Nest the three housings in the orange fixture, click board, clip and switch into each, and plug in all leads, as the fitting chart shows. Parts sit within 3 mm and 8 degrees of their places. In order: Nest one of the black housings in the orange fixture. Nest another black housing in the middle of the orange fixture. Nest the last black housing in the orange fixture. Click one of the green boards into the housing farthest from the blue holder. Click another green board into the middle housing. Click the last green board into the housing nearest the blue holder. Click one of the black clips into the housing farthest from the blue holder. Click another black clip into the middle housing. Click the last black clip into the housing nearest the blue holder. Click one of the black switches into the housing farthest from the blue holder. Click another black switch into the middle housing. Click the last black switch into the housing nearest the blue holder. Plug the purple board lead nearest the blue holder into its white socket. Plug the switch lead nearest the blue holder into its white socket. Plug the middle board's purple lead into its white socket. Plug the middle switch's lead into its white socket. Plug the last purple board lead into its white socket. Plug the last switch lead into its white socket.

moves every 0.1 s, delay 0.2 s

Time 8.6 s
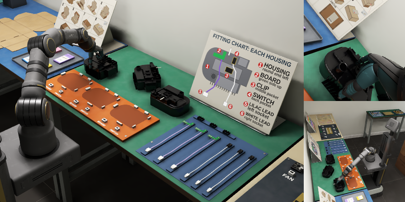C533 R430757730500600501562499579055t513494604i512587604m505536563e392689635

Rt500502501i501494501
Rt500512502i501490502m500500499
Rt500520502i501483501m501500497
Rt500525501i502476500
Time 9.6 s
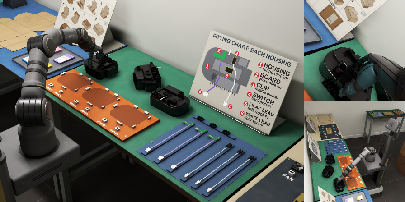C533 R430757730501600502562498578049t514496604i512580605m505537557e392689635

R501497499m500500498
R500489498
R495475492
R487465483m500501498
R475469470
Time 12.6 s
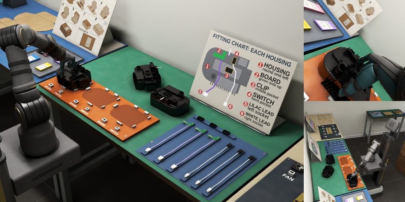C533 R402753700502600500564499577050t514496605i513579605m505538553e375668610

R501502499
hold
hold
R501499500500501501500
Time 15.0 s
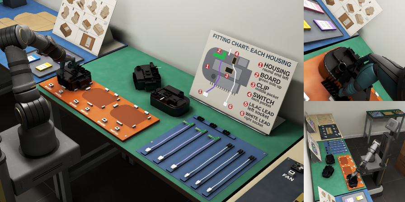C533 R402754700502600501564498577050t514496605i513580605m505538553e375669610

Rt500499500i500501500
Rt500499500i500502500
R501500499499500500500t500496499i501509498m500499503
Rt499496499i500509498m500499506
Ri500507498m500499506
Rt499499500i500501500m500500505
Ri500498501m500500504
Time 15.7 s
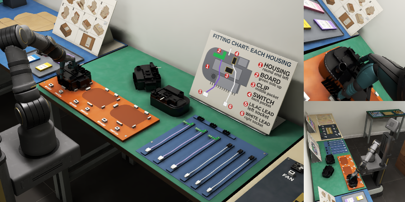C533 R402754700502600500564499577060t514490603i513590603m505537556e375669611

hold
hold
hold
hold
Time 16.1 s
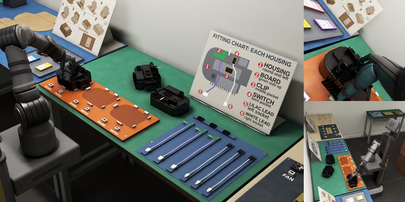C533 R402754700502600500564499577061t513489603i513590603m505536562e375669611

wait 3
R502499500
hold
R502497500
R501492500
R501482500
R501466499
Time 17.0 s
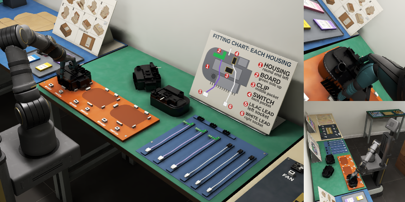C533 R402753700502600500564499577061t513489603i513589604m505536562e375669611

R501458499
R501460499
R501472500
R501485500
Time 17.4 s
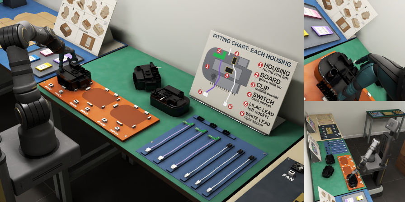C533 R402742700502600500564499577061t513489603i513589604m505536562e378666606

hold
hold
hold
hold
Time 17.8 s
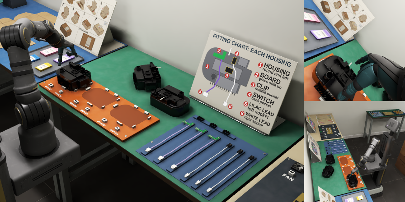C533 R402737700502600500564499577061t513489603i513589604m505536562e380665604

hold
R501500500
hold
R501500500
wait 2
B500502500
B500510500
B500522500
B500536500
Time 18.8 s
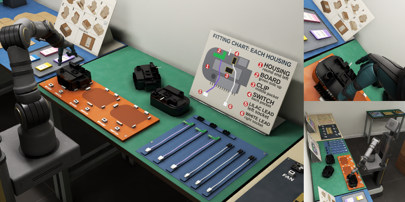C533 R402737700502600500564499577061t513489603i513589604m505536562e379665604

B500547500
B500556500
B500563500
B500567500
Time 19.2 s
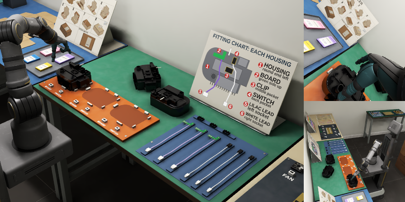C533 R391737711502600500564499577061t513489603i513589604m505536562e370665614

B500567500
B500564500
B500559500
B500551500
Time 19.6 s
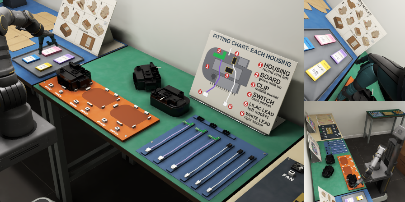C533 R372737731502600500564499577061t513489603i513589604m505536562e352665633

B500540500
B500527500
B500513500
hold
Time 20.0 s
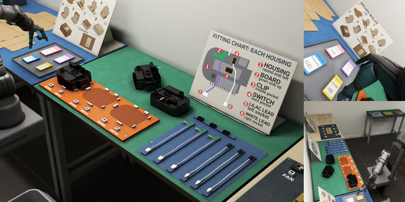C533 R359737745502600500564499577061t513489603i513589604m505536562e337665648

hold
hold
hold
R510500497500501500500
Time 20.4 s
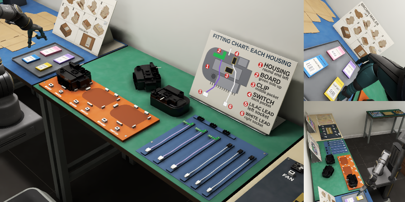C533 R358737746502600500564499577061t513489603i513589604m505536562e335665650

R521500493500503500500
R538500488500505500500
R550501485500506500500
R559501482500507501500
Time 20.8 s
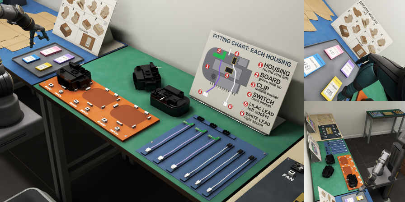C533 R360737745502600500565499576061t513489603i513589604m505536562e336664650

R562502480500507501500
R562502480500508500500
R562502481500507500500
R561501481500508500500
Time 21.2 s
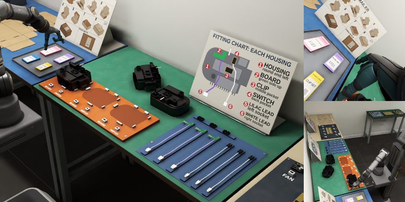C533 R382738738501600500572499569061t513489603i513589604m505536562e341663649

R561501481500508500500
R561501481500508500500
R562502481500507500500
R562502481501507500500
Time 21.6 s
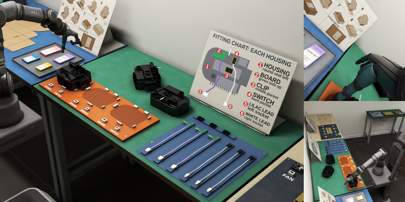C533 R401738733501600499578500563061t513489603i513589604m505536562e346664650

R562502481501508500500
R561501481501508500500
R562501480500508500500
R561501480500507499500
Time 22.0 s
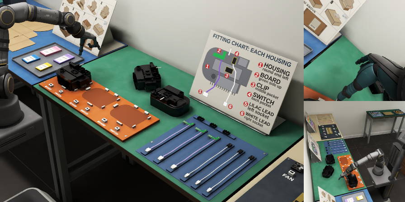C533 R426739725500600500584500554061t513489603i513589604m505536562e353666654

R561502481500507499500
R561502481500507500500
R562502481500508500500
R561502480501508500500
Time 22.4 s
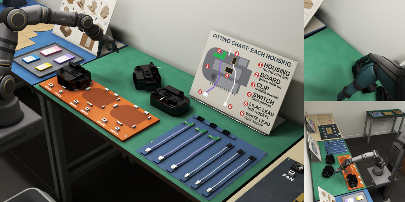C533 R448739718500600499589500547061t513489603i513589604m505536562e363670659

R560503481501508500500
R560506481501508500500
R558509482500507499500
R547510485500506499500
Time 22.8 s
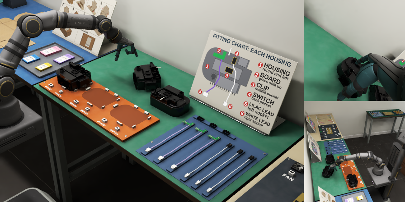C533 R467740712500600500592501539061t513489603i513589604m505536562e377679662

R534508489500504499500
R518505494
hold
hold
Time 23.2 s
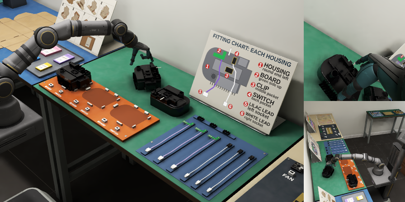C533 R486744706500600499595501531061t513489603i513589604m505536562e390692662

hold
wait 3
R499499501
hold
hold
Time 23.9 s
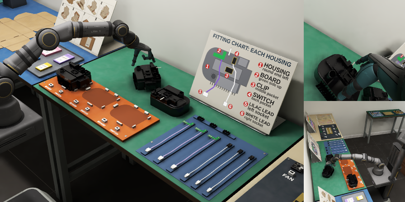C533 R487744706500600500595500531061t513489603i513589604m505536562e392693662

hold
R500507499
R500515498
R499525498
R499530498
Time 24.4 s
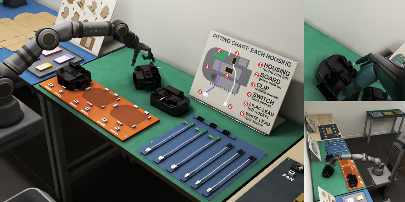C533 R486744706500600500595500531061t513489603i513589604m505536562e391693662

R499529499501501500500
R500523499
R500513499
R500506499500500500500
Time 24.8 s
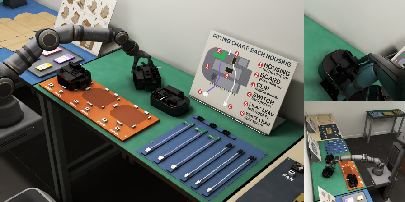C533 R486754706500600500595500531061t513489603i513589604m505536562e391694663

hold
Rt500503501i500491502
Rt500508501i500485502
Rt500512501i500482502
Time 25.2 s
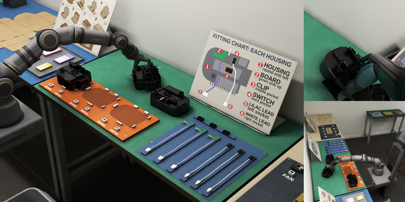C533 R486757705500600501595499530061t513489603i513590603m505536562e391695663

Rt500501500i500483501
Rt500496499i500484501
Rt500507501i501493501
Rt500518502i501488502m500500498
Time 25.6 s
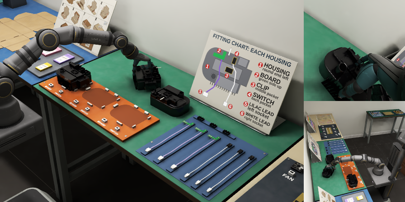C533 R486757706502600501595498530053t513493604i512581604m505536562e391695663

Rt500525502i501481501m500500497
Rt500524501i502476500
Rm500500497
hold
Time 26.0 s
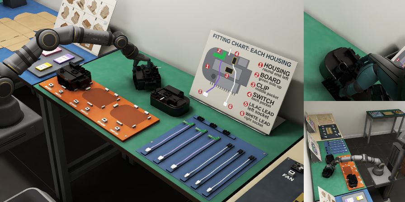C533 R486757706501600501595498530049t513497604i512581604m505536559e391695663

Rm500500497
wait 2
R500497499m500500498
R499489499499499502500
R493476494499497502500
R485465487500494501500t500522501m500501498
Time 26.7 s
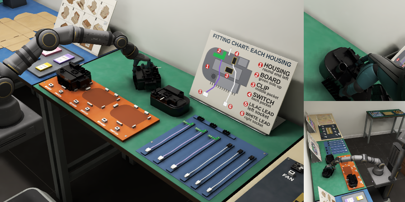C533 R486757705501600501595498530049t514497604i512581605m505536556e391695663

R472470475500489500500e476455480
R460483467500484500500
R452494461500481500500
R449497460500481500500
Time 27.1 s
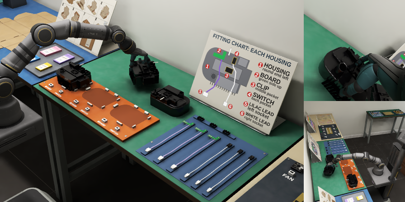C533 R481748701500600500593500536049t513497604i513580605m505537553e387685659

R449498460500480501500
R449498460499480501500
R450499460499480501500
R451499460500481501500
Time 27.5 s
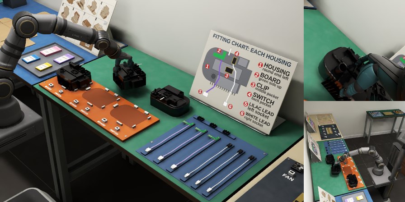C533 R466746689501600501584499554050t512496604i513580605m505537553e376669644

R453502461500484501500
R458506464500487501500t502522501i500477500
R468508472
R479507481
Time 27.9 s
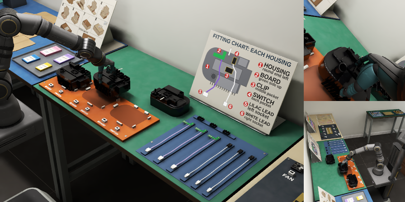C533 R446746673501600500567499574050t512496604i513580605m505537553e365662632

R489504490
hold
hold
hold
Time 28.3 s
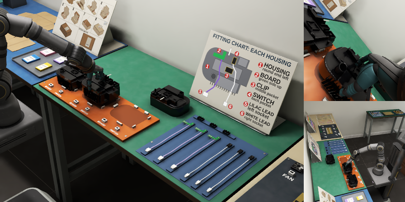C533 R436749665500600500562500579050t513496604i512580605m505537553e358660629

hold
hold
R500502500500500499500
R499505500500501498500
R498507500
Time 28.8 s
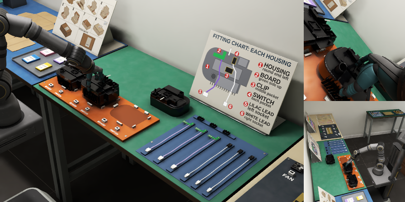C533 R436749665500600500562500578050t513496604i512580605m505537553e358660629

R499507500500501499500
R500506500
R501504500
R500502499
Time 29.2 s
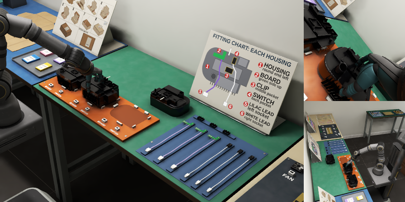C533 R436751665502600500563499578050t513496604i512580605m505537553e358660629

R499501499
R500501500
R502501502t500523501i502477500
R502502501
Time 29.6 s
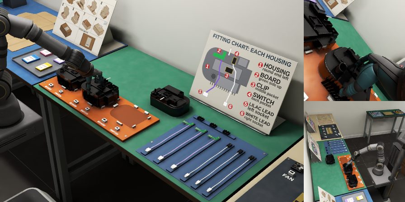C533 R436753665502600500563499578050t514496604i512580605m505537553e359660629

R500502500
R499502499
R500502500
hold
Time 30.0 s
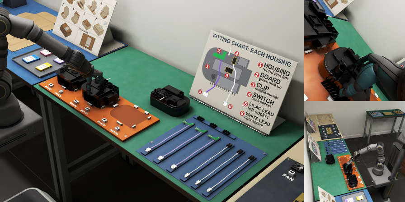C533 R436753665502600500563499578050t513496604i512580605m505537553e359661629

hold
R500500500
R499499499
hold
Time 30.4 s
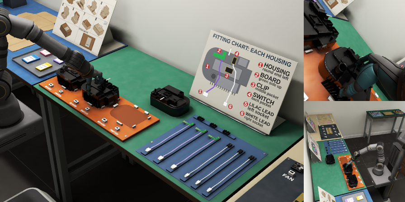C533 R436754665502600500563498578050t513496604i512580605m505537553e359661629

R499499498
hold
R500500499
hold
R501501501
hold
R501501501
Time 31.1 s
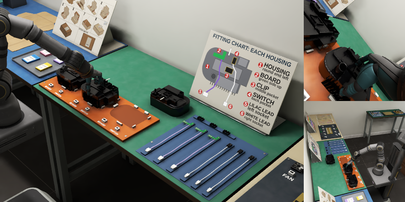C533 R435754665502600500563499578049t513497604i512580605m505537553e359661629

R501501501
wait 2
R501502500t500511501i501488501
Rt500501500i500500501
R501501500t500499500i500501500
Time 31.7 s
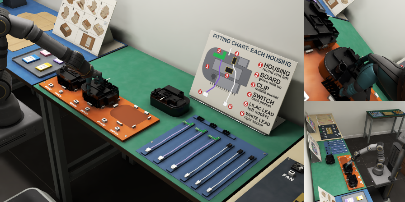C533 R436754665502600500563498578049t513497604i512580605m505537553e359661629

Rt500499500i500501500
Rt500498501i500501500
R501499500t500498500i500502500
R501492500t500495499i501509498m500499504
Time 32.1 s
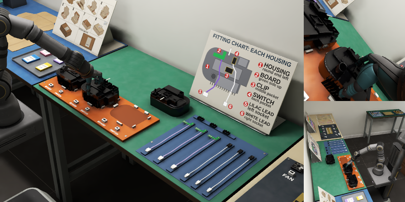C533 R436754665502600500563498578053t513494604i512582605m505537553e359661629

R501483500m500499506
R501475500i500504499m500499506
R501473500m500500505
R501480500i500498501m500500504
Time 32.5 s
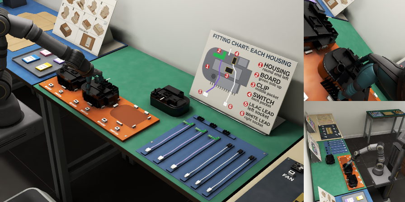C533 R436751665502600500563499578061t513490603i513590603m505536556e358660629

Rt500501500
hold
hold
hold
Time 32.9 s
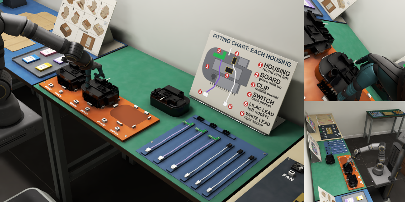C533 R436744665502600500563499578061t513489603i513590604m505536562e354660628

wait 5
R501498500
R501493500e501492500
R501484500e501483500
R501475501e500475500
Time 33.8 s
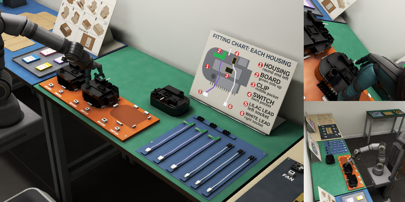C533 R436744665502600500563499578060t513490603i513589604m505536562e354660628

R500469501e498474499
R500469501e497474499
R500472500e499475500
R501475500e501475500
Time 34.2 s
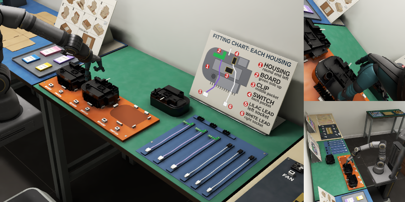C533 R436735665502600500563499578060t513490603i513589604m505536562e354653628

R501476500e501475500
R501477500e501475500
R501482500e503476501
R501490500e503484501
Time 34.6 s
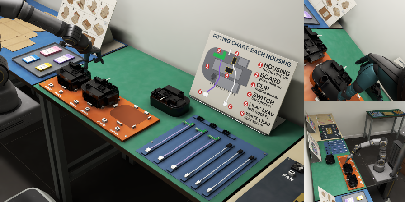C533 R436725665502600500563499578060t513490603i513589604m505536562e353643628

hold
hold
hold
hold
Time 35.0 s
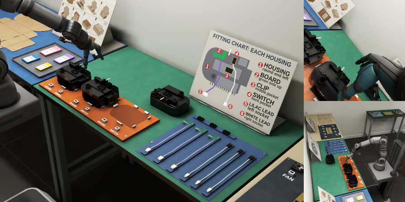C533 R436722665502600500563499578060t513490603i513589604m505536562e355637628

hold
B500496500
B500485500
B501470500
R503500497 B502455500
B502445500
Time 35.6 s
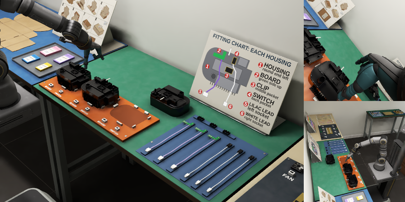C533 R437722664502600500563499578060t513490603i513589604m505536562e356637626

B502441500
B501443500
B501450500
B501462500
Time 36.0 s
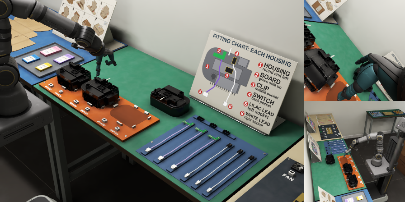C533 R453722649502600500563499578060t513490603i513589604m505536562e371637612

B501478500
hold
hold
hold
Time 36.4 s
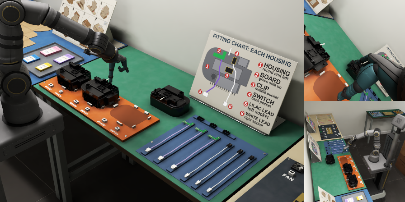C533 R465722637501600500563499578060t513490603i513589604m505536562e382637601

hold
hold
hold
hold
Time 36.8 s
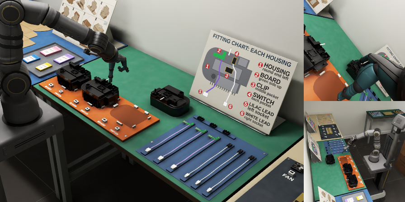C533 R464722638502600500563499578060t513490603i513589604m505536562e382637601

R508503503
R517507506
R531513512
R542517516500499500500
R550520519
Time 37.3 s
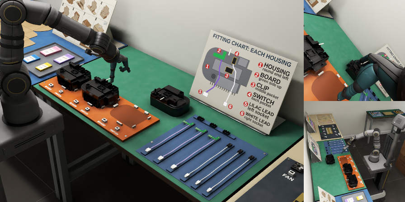C533 R466723638502600500563499578060t513490603i513589604m505536562e385638602

R553521519500499500500
R554522520
R554522520
R553522520501500500500
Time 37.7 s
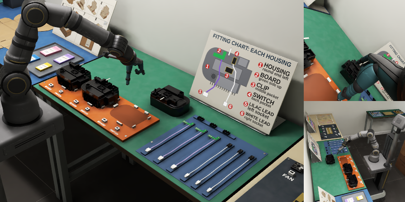C533 R482729645501600500562500579060t513490603i513589604m505536562e402643608

R553521519501499500500
R553521519
R552520518
R542516516
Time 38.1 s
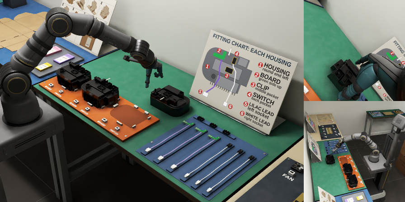C533 R501737652500600500561500579060t513490603i513589604m505536562e419657614

R530511511500500499500
R516505506
R507502502
hold
